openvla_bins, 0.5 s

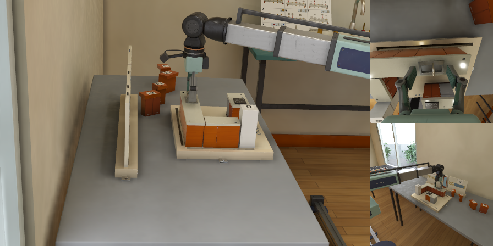R 21 -90 1919, -5 93 37, -6 -37 93, 69. Camera 717, 5 -93 -37

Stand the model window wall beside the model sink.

101 104 89 124 185 151 124
